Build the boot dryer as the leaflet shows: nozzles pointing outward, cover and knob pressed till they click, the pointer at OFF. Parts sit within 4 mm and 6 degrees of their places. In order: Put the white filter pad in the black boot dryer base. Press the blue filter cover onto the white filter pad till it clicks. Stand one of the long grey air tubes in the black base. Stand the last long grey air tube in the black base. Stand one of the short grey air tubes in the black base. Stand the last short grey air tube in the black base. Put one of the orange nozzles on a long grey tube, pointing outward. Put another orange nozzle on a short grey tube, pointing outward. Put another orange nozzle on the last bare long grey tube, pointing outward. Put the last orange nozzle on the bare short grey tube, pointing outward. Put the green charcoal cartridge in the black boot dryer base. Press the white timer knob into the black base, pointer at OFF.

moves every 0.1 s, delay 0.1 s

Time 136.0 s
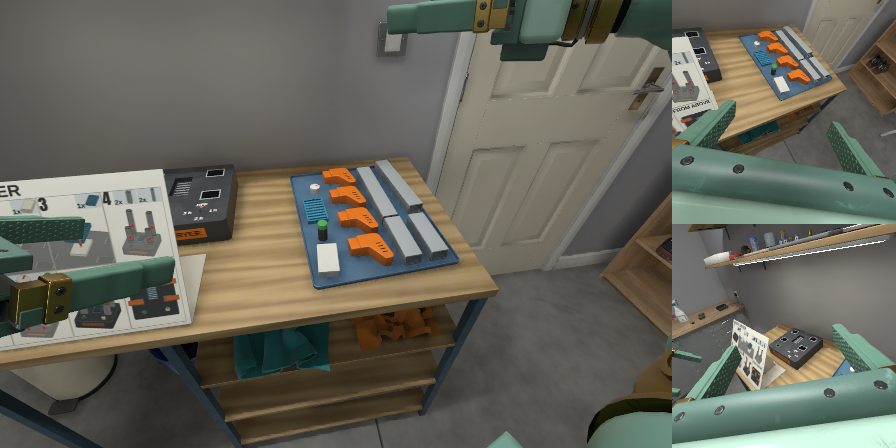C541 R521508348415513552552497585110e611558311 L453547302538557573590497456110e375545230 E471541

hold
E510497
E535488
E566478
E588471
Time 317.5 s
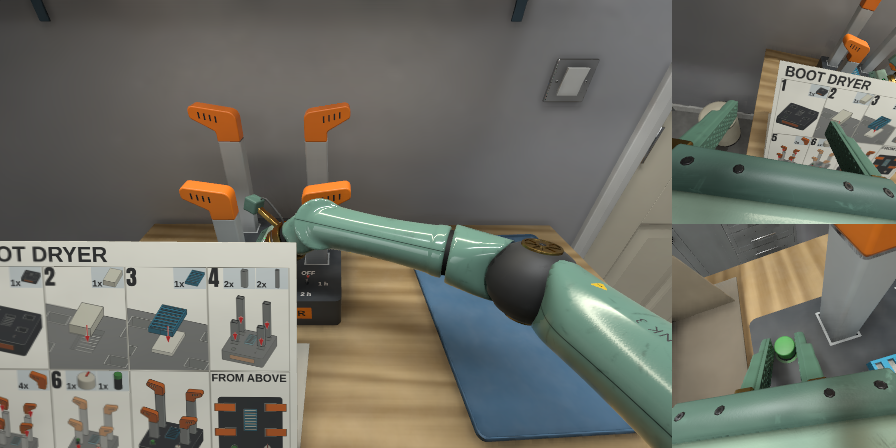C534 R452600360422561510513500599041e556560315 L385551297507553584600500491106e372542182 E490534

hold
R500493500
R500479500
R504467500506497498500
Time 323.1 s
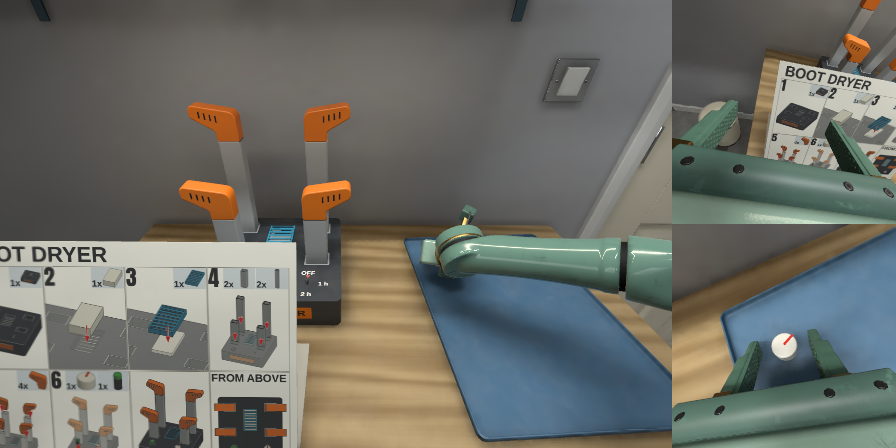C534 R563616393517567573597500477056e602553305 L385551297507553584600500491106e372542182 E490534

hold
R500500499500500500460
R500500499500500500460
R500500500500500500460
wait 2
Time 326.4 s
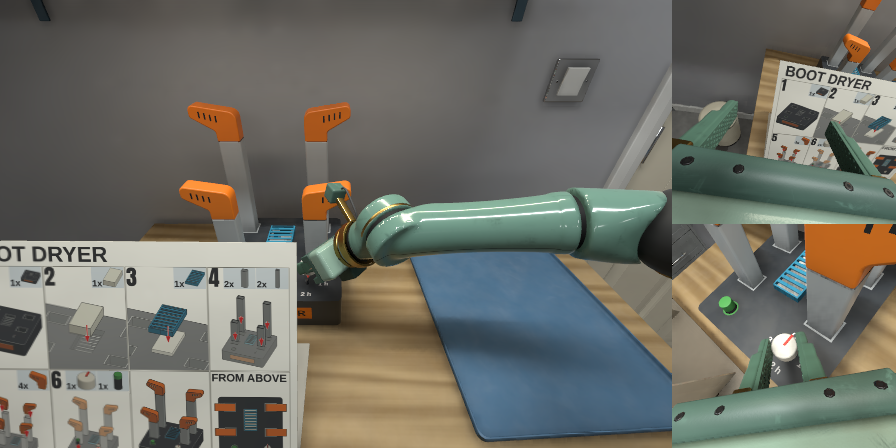C534 R487592360444567548565500576029e587542313 L385551297507553584600500491106e373542182 E490534

hold
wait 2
R499501499501499500500
R498502499
R499503499
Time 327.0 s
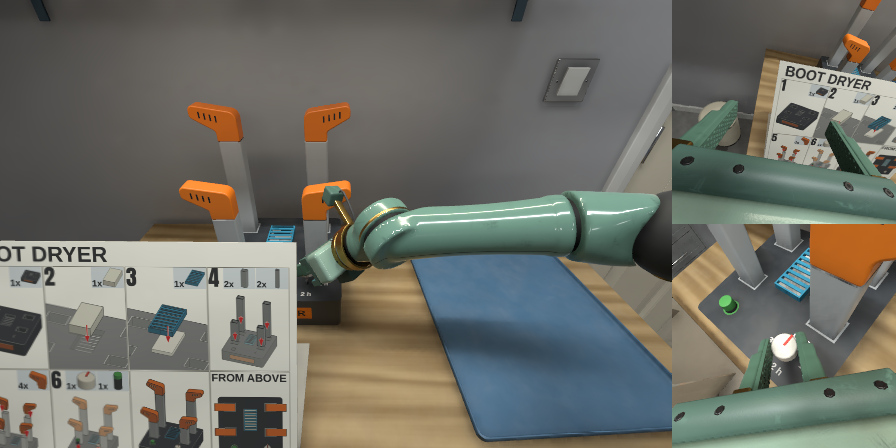C534 R487593360443567548565500576029e586543313 L385551297507553584600500491106e372542182 E490534

R500504499
R501505499
R500505500
R500505500
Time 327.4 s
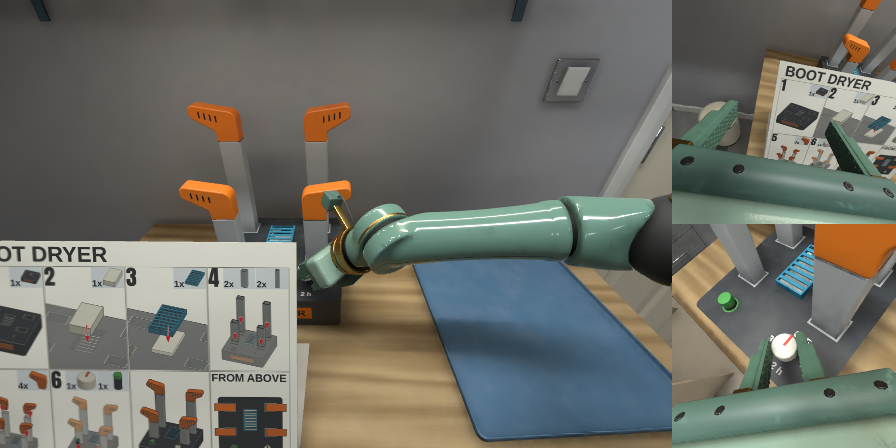C534 R487595360443567548565500576029e586544313 L385551297507553584600500491106e372542182 E490534

R500505499
R500505499
R500505500
R501505500
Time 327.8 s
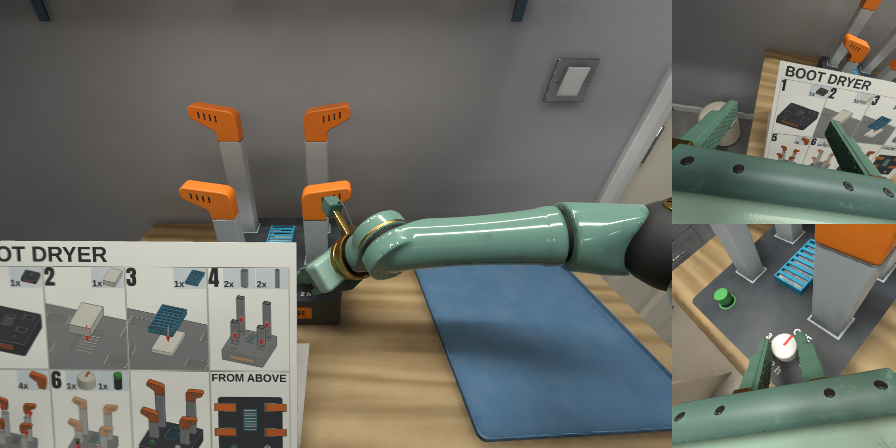C534 R487597360443567548565500576029e586546313 L385551297507553584600500491106e372542182 E490534

R501505500
R500506499
R500505499
R500505500
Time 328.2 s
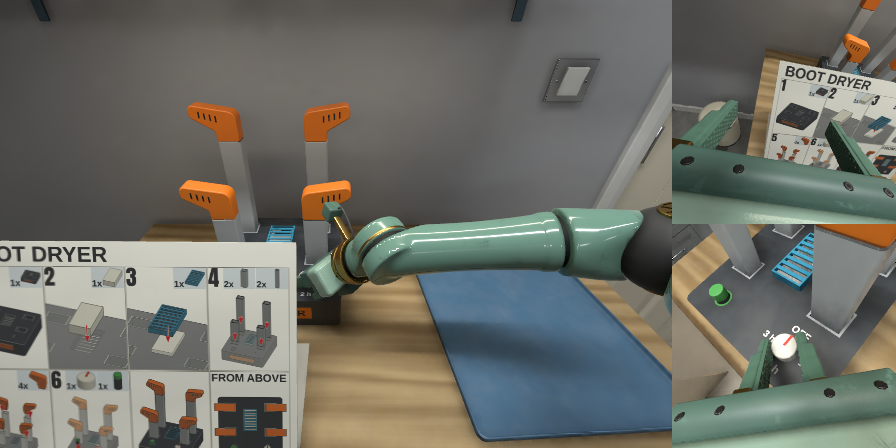C534 R487600360443567548564500576029e586547313 L385551297507553584600500491106e372542182 E490534

R500507500
R500508499
R500511499
R500500501500500500500
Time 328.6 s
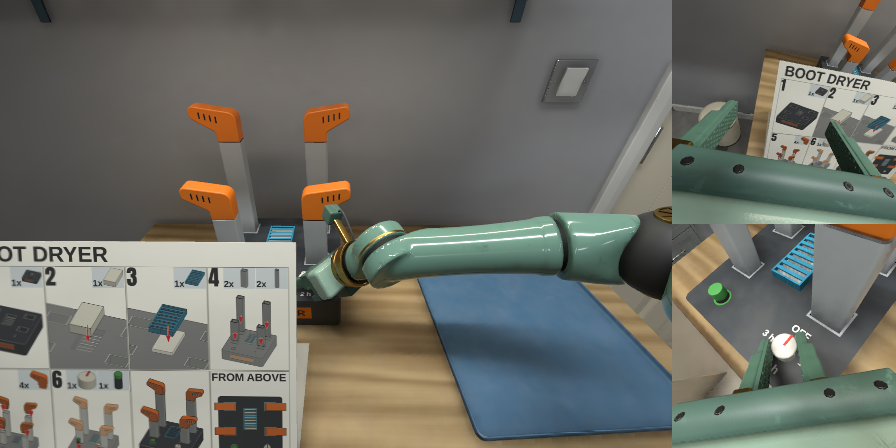C534 R487600360443565549564499576029e586548314 L385551297507553584600500491106e372542182 E490534

hold
hold
hold
hold
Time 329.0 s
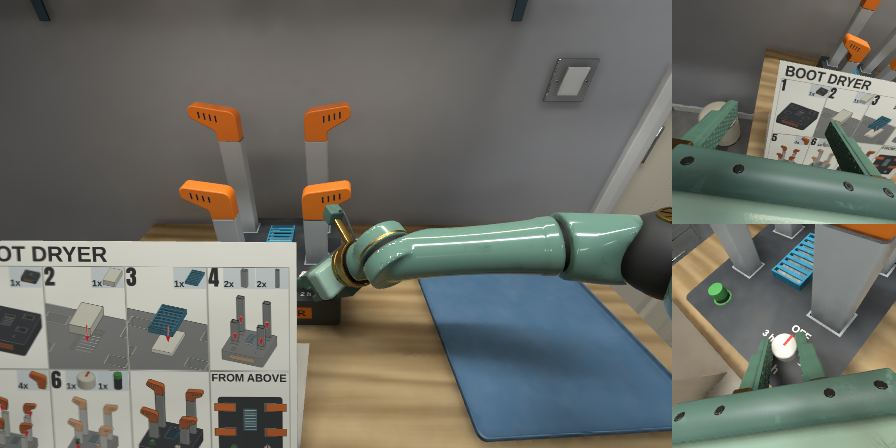C534 R487600360443565549564499576029e586548313 L385551297507553584600500491106e372542182 E490534

R500500501500500500519
hold
hold
hold
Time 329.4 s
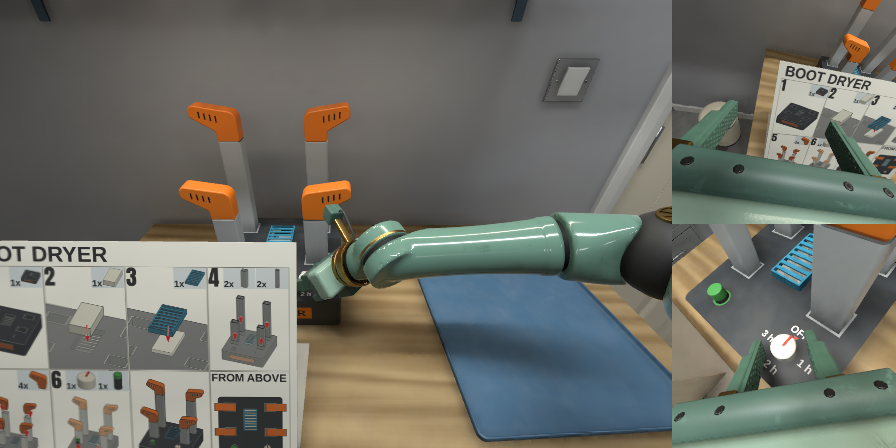C534 R487600360443565549564499576048e586548313 L385551297507553584600500491106e372542182 E490534

R500499499
R503490497
R508479493
R517473486499501502500
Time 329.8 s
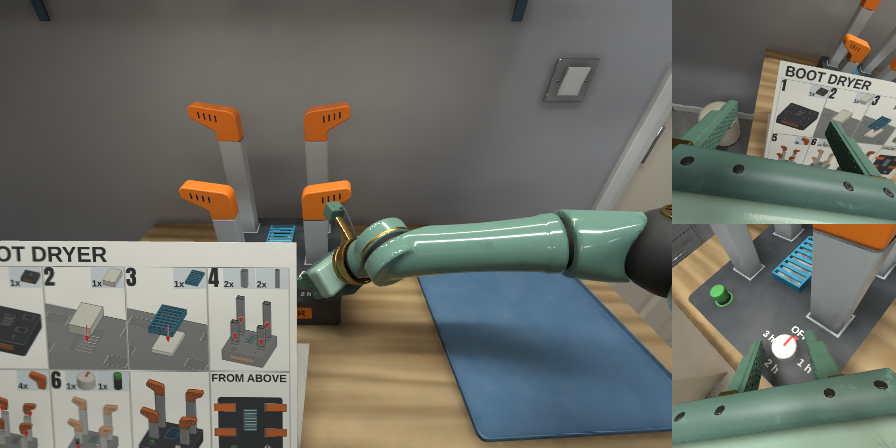C534 R488597359442565549564499577048e587547313 L385551297507553584600500491106e373542182 E490534

R525473479498501505500
R530477470498501506500
R530482463499501504540
R523486460500500500540
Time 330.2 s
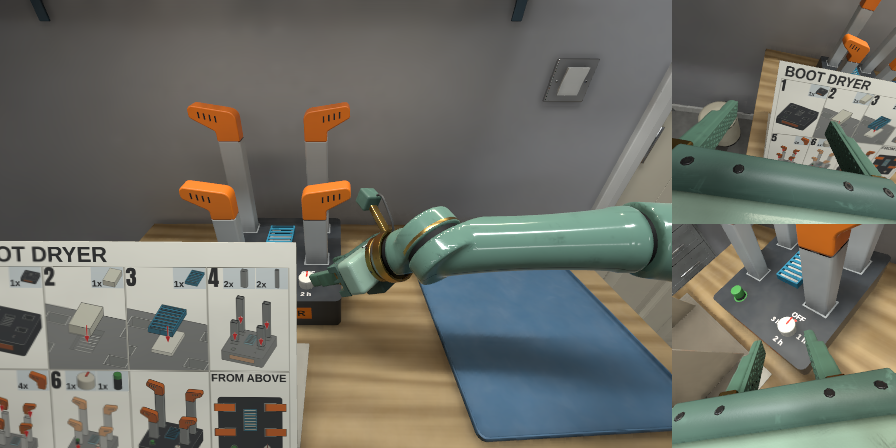C534 R498587349439562549566505575048e599543307 L385551297507553584600500491106e372542182 E490534

R515488462501499496540
R510491468501499495517
R507493474500499495500
R504496483500499497500
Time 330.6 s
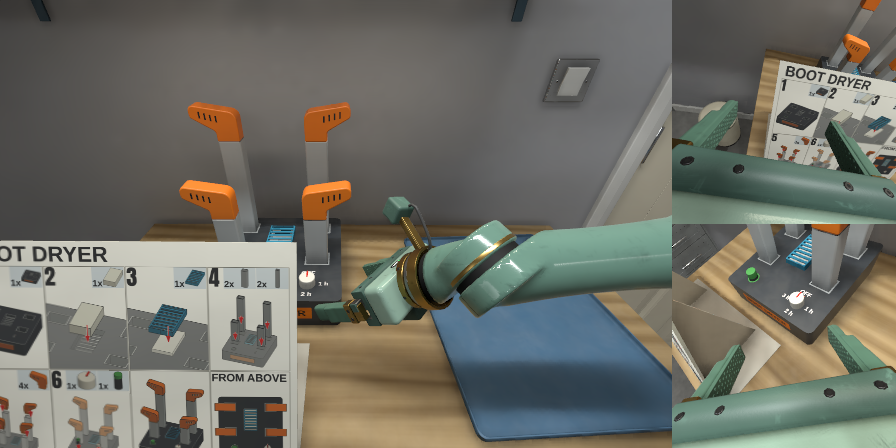C534 R505582334442564550565501576100e609540302 L385551297507553584600500491106e373542182 E490534

hold
R500500499
hold
hold
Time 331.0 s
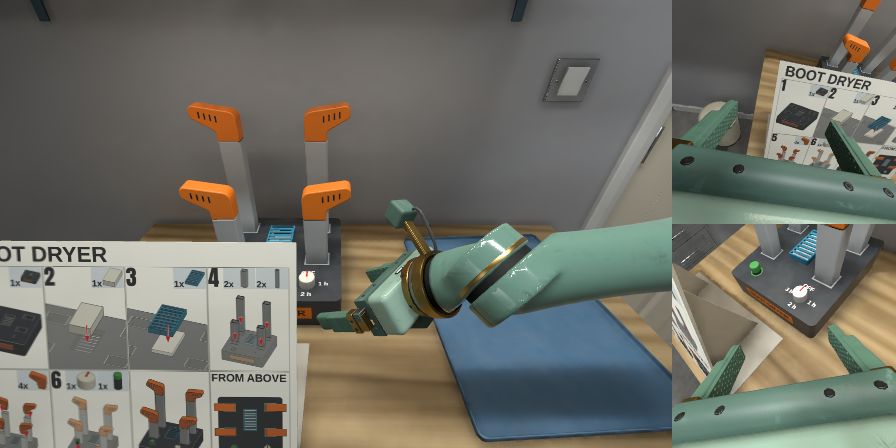C534 R505582331443565549565499576100e609539301 L385551297507553584600500491106e372542182 E490534

hold
hold
hold
hold
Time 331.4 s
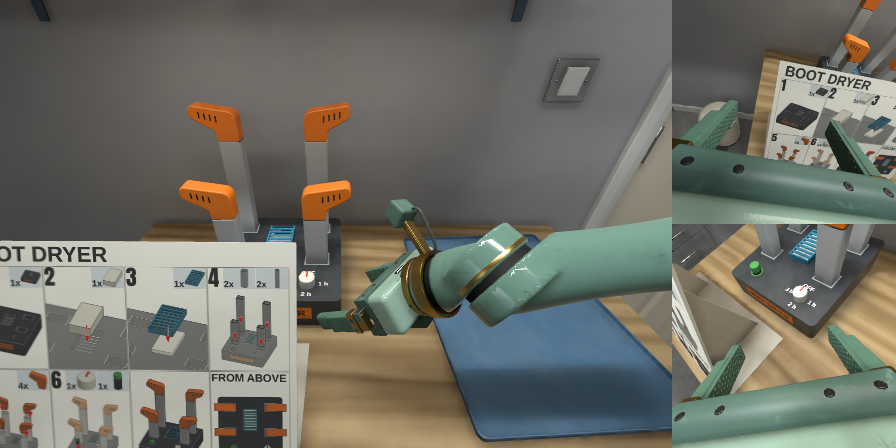C534 R505582331443565549565499576100e609538301 L385551297507553584600500491106e372542182 E490534

hold
hold
hold
hold
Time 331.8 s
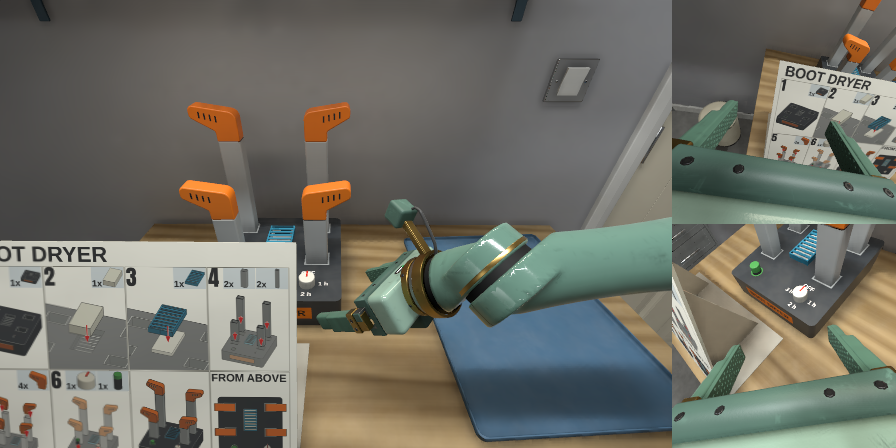C534 R505582331442565549565499576100e609538301 L385551297507553584600500491106e372542182 E490534

done
